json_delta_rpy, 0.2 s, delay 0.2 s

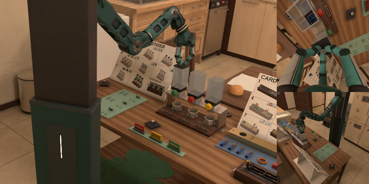R 478 -346 275, 1 -2 -100, -4 100 -2, 12, tips 0 -14 152, 13 8 152, -11 7 152. Base. Camera -1170 -494 883, 88 19 -43, 24 -97 6

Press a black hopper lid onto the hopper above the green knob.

{"arm": {"position": {"x": -0.5, "y": 0.0, "z": -4.3}, "grip": 0.00, "thumb": {"thumb_x": 0.0, "thumb_y": 1.0, "thumb_z": -0.6}, "index": {"index_x": -1.1, "index_y": -0.6, "index_z": -0.7}, "middle": {"middle_x": 1.1, "middle_y": -0.6, "middle_z": -0.7}}}
